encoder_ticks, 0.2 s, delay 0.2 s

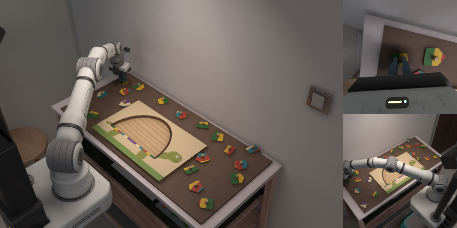R joints -39 67 45 -6 56 24, 684 475 836, 21 6 -98, 30 -95 1, 11. Torso joints 474. Base. Camera -346 -1012 2068, 52 57 -64, 72 -70 -3
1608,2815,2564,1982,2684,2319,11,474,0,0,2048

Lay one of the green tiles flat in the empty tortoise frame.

1609,2776,2596,1982,2692,2320,0,474,0,0,2048
